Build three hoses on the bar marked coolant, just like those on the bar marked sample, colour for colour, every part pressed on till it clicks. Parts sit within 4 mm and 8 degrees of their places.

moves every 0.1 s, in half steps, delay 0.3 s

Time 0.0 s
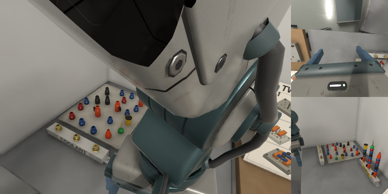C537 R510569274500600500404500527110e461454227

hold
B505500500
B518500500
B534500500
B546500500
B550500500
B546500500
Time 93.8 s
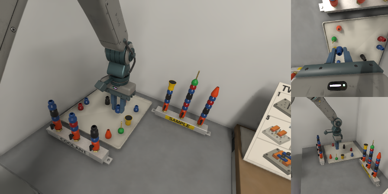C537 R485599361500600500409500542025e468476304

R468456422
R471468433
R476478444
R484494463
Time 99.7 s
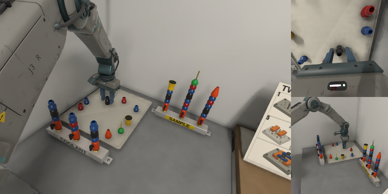C537 R468622399500600500409500542039e462510330

R500498500500500500462
hold
hold
hold
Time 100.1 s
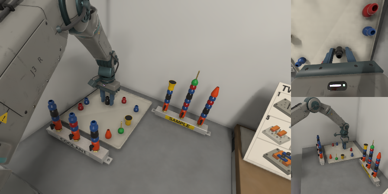C537 R468624399500600500409500542039e462511331

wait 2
R502488499
R500474494
R495456478
R488442458
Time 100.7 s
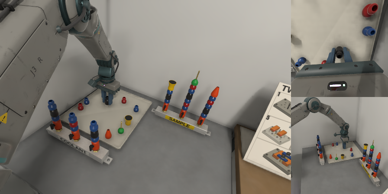C537 R468624399500600500409500542025e462511331

R484434438
R482436423
R479440418
R478442413
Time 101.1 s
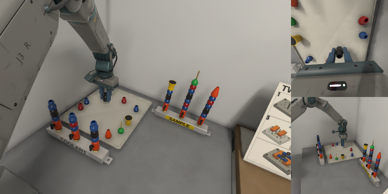C537 R467613393500600500409500542025e461502326

R477442412
R477444412
R477446412
R476446413
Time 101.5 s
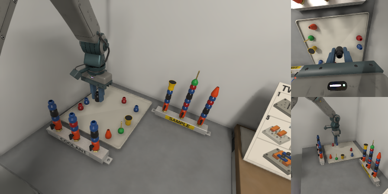C537 R462601375500600500409500542025e458483313

R476448413
R477452415
R482462423
R485474436
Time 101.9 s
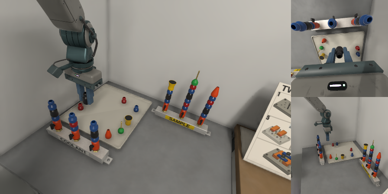C537 R458589356500600500409500542025e456469296

R489490459
R493502477
hold
R499502498
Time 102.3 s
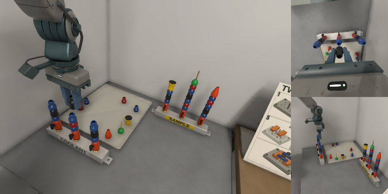C537 R454582341500600500409500542025e455461280

hold
R500500500
hold
hold
R499510498
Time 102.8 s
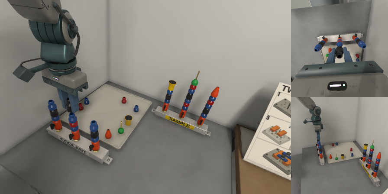C537 R453582339500600500409500542025e455460278

R499520498
R500524500501500502500
R500522500
R500518500
R500514500
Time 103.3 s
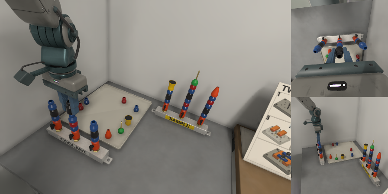C537 R453584338500600500409500542025e454461280

R500512500
R500512500
hold
hold
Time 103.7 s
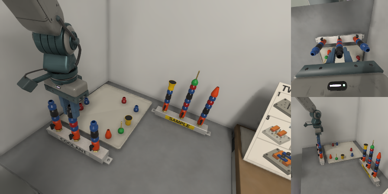C537 R453589339500600500409500542025e454462283

R500504500500500500517
R500502497500500500521
R500500497
R500496500
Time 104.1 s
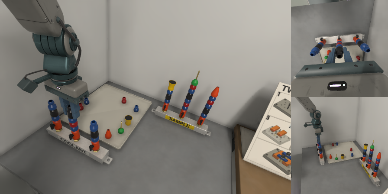C537 R453589339500600500409500542025e454462283

R500486500
R500472500
R503450500
R505434503
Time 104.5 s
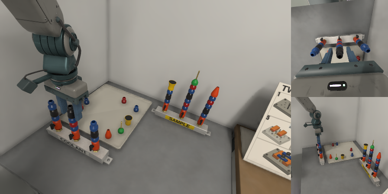C537 R453589338500600500409500542046e454462283

R520446514500494500500
R539472527499484498500
R559506541497468500500
R573532551498454501500
